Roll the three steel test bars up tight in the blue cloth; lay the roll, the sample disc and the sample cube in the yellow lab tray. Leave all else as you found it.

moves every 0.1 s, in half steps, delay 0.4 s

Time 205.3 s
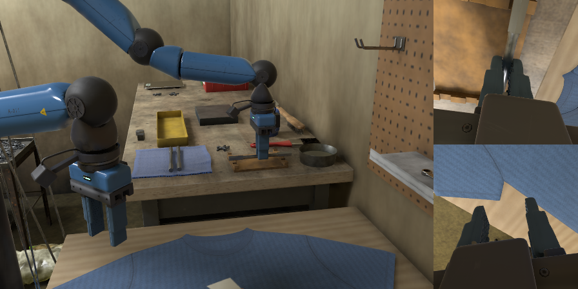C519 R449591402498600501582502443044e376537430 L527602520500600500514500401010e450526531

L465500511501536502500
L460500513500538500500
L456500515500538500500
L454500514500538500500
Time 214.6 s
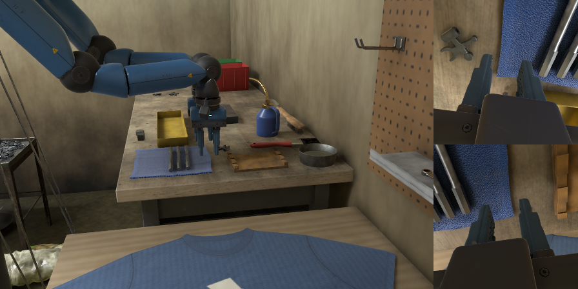C519 R490601522498600499599502510031e417535494 L486602558498600500401498489031e409531571

hold
L503502501
R502500499
hold
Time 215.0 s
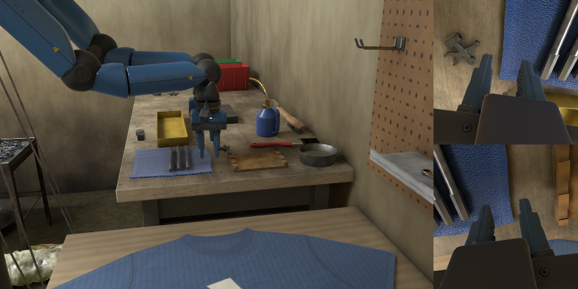C519 R490602522498600499599502510031e417535494 L487602557498600500400498490031e410531571

L500498500
hold
hold
R499516498501500502500 L499516498501500502500
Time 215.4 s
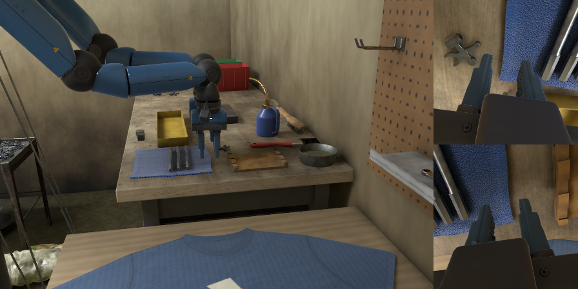C519 R490602522498600500599502510031e417535494 L487602557498600500400498490031e410531571

R499534498500500504500 L501534497500500504500
R499540498 L501542497
R500536500499500503494 L499538498500500504494
R496522500499500503500 L495522498
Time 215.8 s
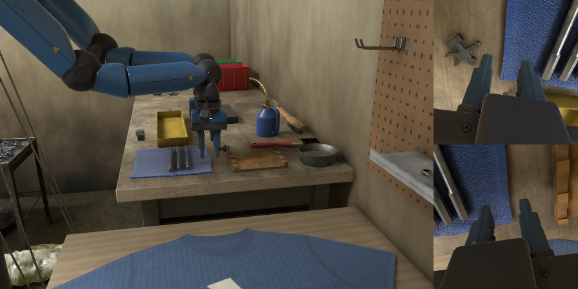C519 R490602522498600500599502510031e417535494 L487602557498600500400498490031e410531571

R493506499501500502488 L493504499500500500488
R490504498500500500500 L490504498
R493504499500500500490 L493504499499500498490
R493504499500500500490 L493506499500500500491
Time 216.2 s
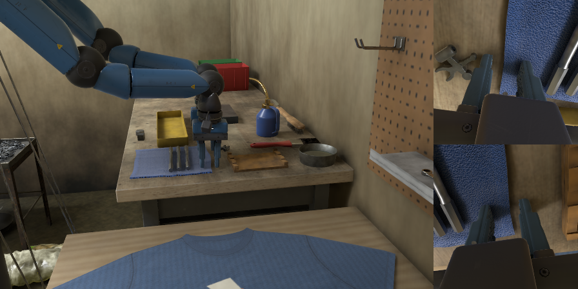C519 R490610522495600499599505510031e420532495 L487610557495600500401495490031e415526570

R495504498500500500495 L494506501500500500495
R493504499 L491506500500500500495
R491506500 L489506501501500502495
L492506502
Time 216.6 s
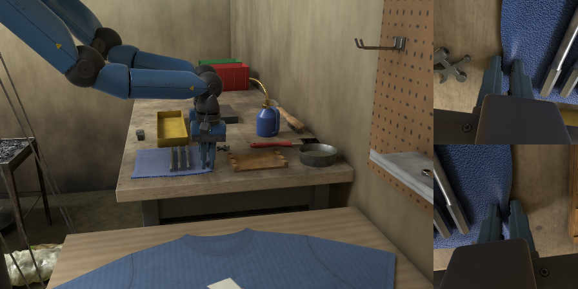C519 R488610522494600499599506510011e420533495 L485610556495600499401495490010e414527570

R495504498
R496504497500500500490
L496506502500498500490
hold
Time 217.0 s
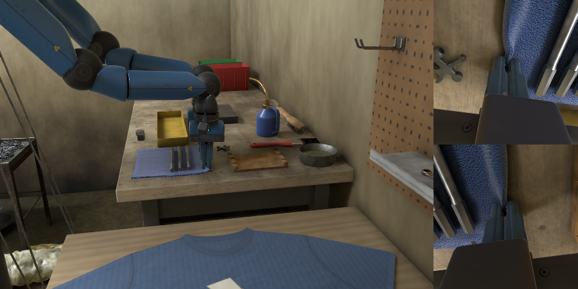C519 R487610522495600499599505510005e418534494 L484610556495600499401495490004e412529570

hold
hold
hold
R493492499499500498500 L492494502500500500500
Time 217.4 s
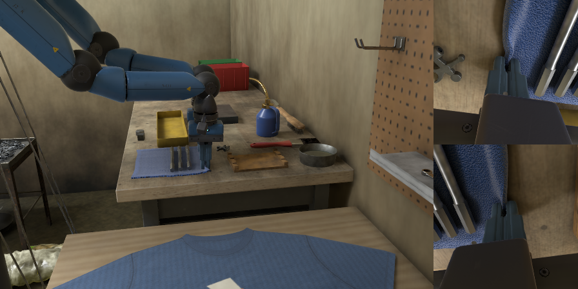C519 R487610522495600500599505510004e417535494 L484610556495600499401495490004e411530570

R487480497500500496500 L487480500500500496500
R480466496502500490500 L479466499501500488500
R470456497501500484500 L468458498502500486500
R458464496501500479500 L456464497502500481500
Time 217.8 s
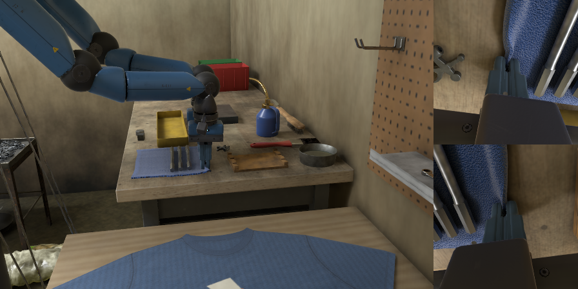C519 R487610522495600500599505510004e417535494 L484610556496600499401495490004e411530570

R451480496502500477500 L451480496504500476500
R451500496503500474500 L451500496503500474500
R458512496503500474500 L458512496503500474500
R471516496501500479500 L471514496503500479500
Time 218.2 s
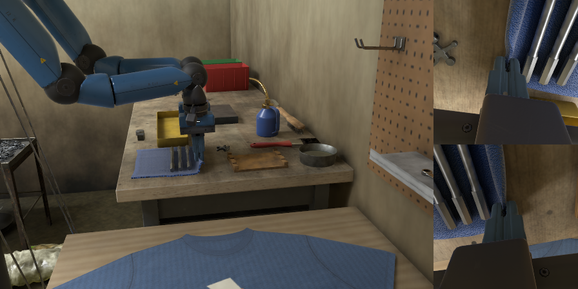C519 R482603521504600500599496510004e407542491 L479603556504600500401504490003e400539572

R484514499502500486524 L484512499502500486525
R494508501501500493500 L494508501
R500502500
hold
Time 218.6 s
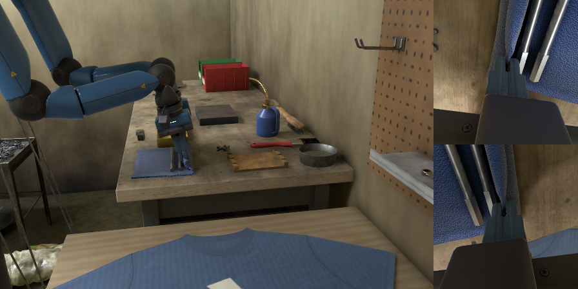C519 R472603520522597502597478510004e389550485 L469603555523597502403523490003e380548574

hold
hold
hold
hold
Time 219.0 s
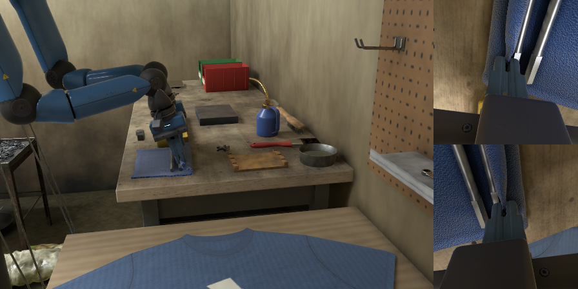C519 R471604520527596502596473509004e383551483 L468605555527596503404527490011e375550575

R497500499 L499500498
R491500500500500504500 L492500497498500505500
R484498499498500514500 L483498497498500514500
R479492499496500524500 L479490499498500523500
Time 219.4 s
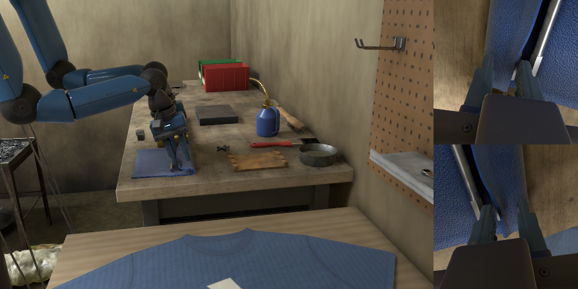C519 R471604520527596502596473509028e384551483 L468604555527596503404527490028e375550575

R486486498497500530500 L485486501497500530500
R521486501499500530500 L519488502497500530500
R554494504497500521500 L555494503498502523500
R554512504497500513500 L554512504
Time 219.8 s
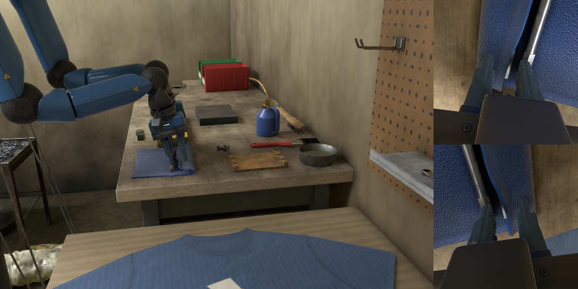C519 R468604520520598502598480510028e384551484 L465604554520598502403520490028e376550575

R530532503499500507500 L531532504500500504500
R509538500 L510538502
R498530501 L497530499
R488522499 L490518498
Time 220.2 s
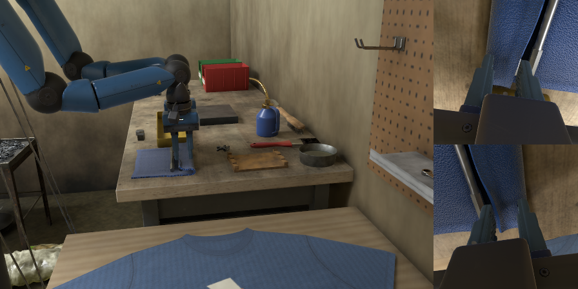C519 R474602520501600500599499510028e398546488 L471602555501600500400501490028e390544572

R490510498 L493508499
L496506500
hold
hold
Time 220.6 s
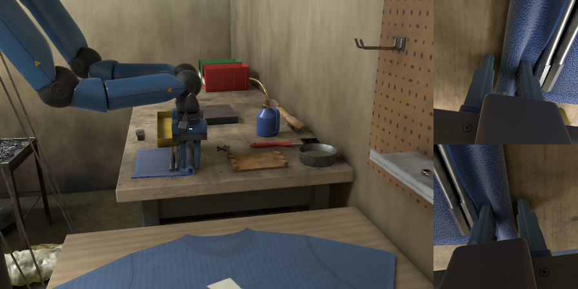C519 R476609520499600499600501510028e404543490 L473609555500600500400500490028e396541572

R500504500500500500472 L497504499500500500472
R500504500
L498506501
hold
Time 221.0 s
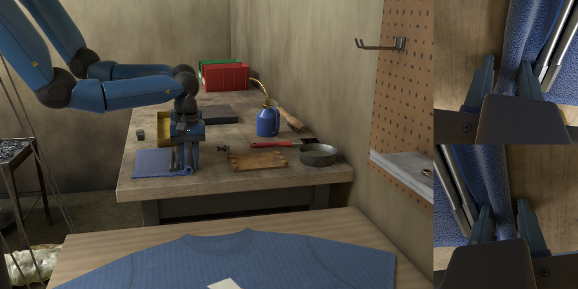C519 R476610520499600500600501510028e403544490 L473610555500600500400500490028e395541572

hold
R500504500
hold
L500504500
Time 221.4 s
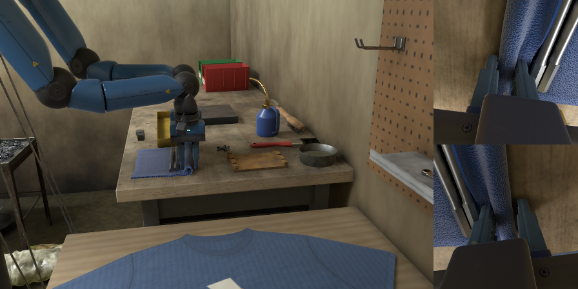C519 R476610520499600500600501510022e403544490 L472610555500600500400500490017e395541572

R499504498
hold
hold
R497498499501500493500 L498500501500498496500
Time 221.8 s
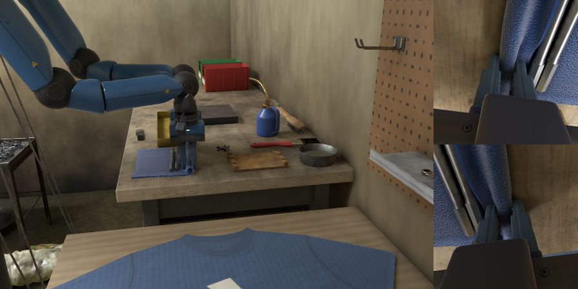C519 R475610520499600500600501510017e403544490 L472609555500600500400500490016e395541572

R497490499501500488500 L496492500501498488500
R495478498501498479500 L494478501503500479500
R490468498504498471500 L491468500503500470500
R481474498504500467500 L482474500503500465500
R474486497503500465500 L475486499504500464500
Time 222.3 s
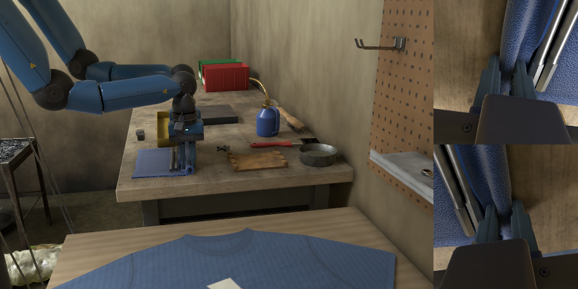C519 R475609520503600500600497509017e401545489 L472609555502600500401502490016e394542572

R471494496503500465500 L472494498504500464500
R471498496503500465500 L472498498504500464500
R471500496503500465500 L472500498503498465500
R471502496504500467500 L472502498502498468500
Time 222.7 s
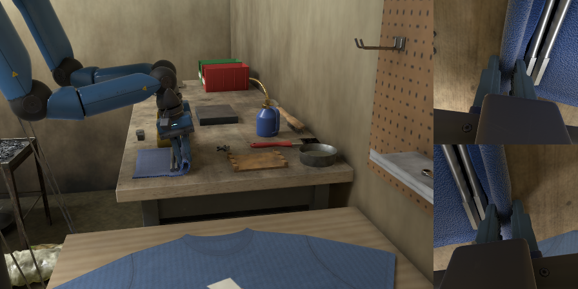C519 R473604520524597502597476510017e389550485 L470604555524597502403524490017e380548574

R472504498503500474500 L472504498503500474500
R474508497501500484500 L475506499503500483500
R479514497 L479512499
R486516498501500497510 L486516498499500498510
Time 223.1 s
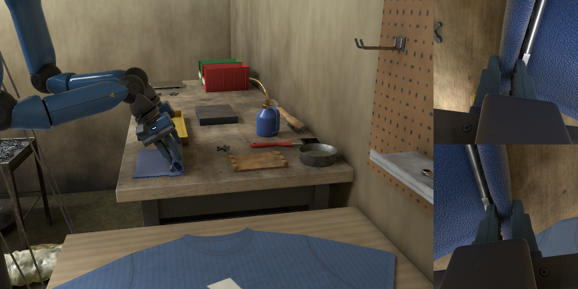C519 R466604519548588504587452509016e371553478 L463604554548587504413548491016e361553578

R492512497500500500506 L493514499500498500506
hold
L498506501499500503500
R500502500501498502493
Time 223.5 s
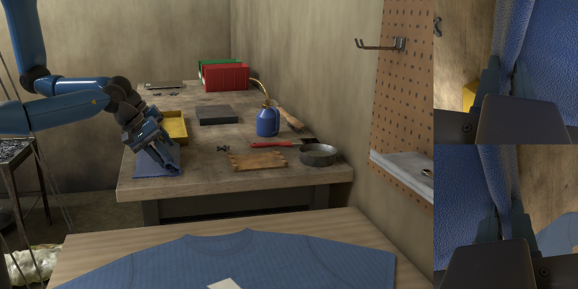C519 R461606519557582505582443508016e362553472 L458606554557582505419558492016e351553581

L500502500501500502497
L500502500
hold
R500500500498502501518 L500502500499500503517
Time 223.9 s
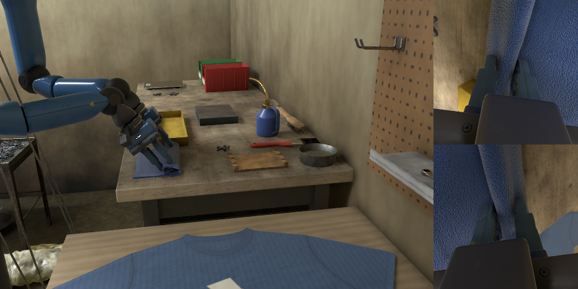C519 R460607519557582506581443508020e361553471 L457607554558581505419558492023e350553582

R498496501497500504500 L497498499498500505500
R494492501500500509500 L493492499498500510500
R491484500500500513500 L490484498498500514500
R486478498498500519500 L486480498498500519500
